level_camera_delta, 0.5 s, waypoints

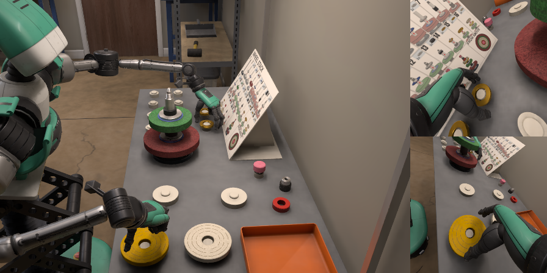R -152 716 683, -14 98 11, 58 0 82, 96, tips 15 -12 123, 23 105 125, 6 106 125, -10 40 66, -21 39 60. L 10 766 1321, -6 99 -9, -85 0 52, 80, tips 15 1 124, 24 -94 125, 6 -95 125, -10 -40 66, -21 -40 59. Base. Camera 1574, 0 53 85, 100 0 0

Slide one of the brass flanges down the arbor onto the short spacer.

R500500500t501500500i500501500m500500500r500500500l500500500 L500500500500500500466t500486500i500515500m500515500l500500500 B500500500
